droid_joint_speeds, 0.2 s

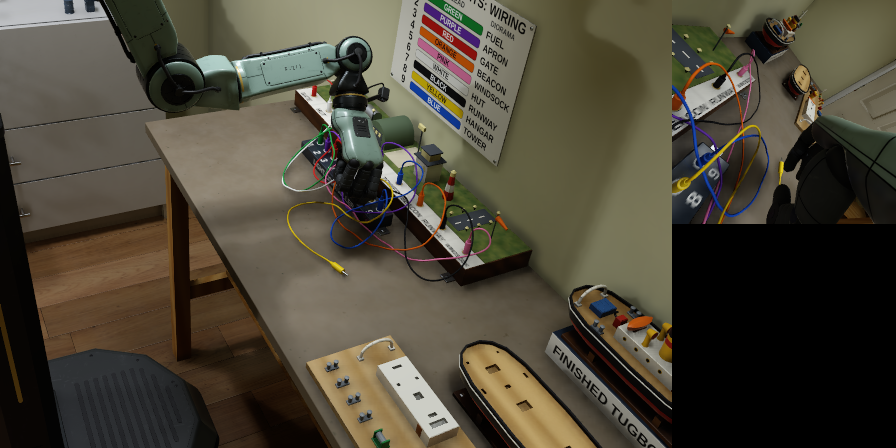R joints 1 14 82 -40 -106 76, 519 -138 97, -25 -1 -97, -1 -100 2, 10, tips 22 36 128, 23 77 130, 8 52 90, -13 48 80. Torso joints 792. Base. Camera -91 -1141 916, 41 69 -60, 89 -44 10

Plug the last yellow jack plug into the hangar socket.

[0.31, -0.02, -0.01, 0.28, -0.29, 1.29, 0.91, 0.000, 0.000, 0.000, 0.000, 0.000, 0.000, 0.000, 0.000, 0.000, 0.000, 0.000, 0.000, 0.000, 0.000, 0.000, 0.00]
